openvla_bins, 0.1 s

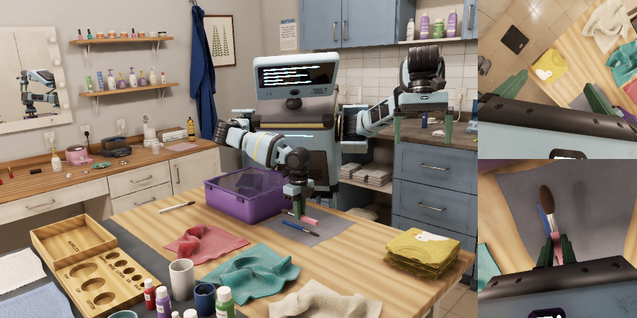R 217 198 1335, 8 96 28, 77 -24 59, 16. L 483 -52 988, 1 100 3, -97 0 26, 110. Base. Camera 619, -7 -96 -27

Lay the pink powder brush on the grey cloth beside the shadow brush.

128 129 128 128 128 128 25 128 128 128 128 128 128 255 128 128 128
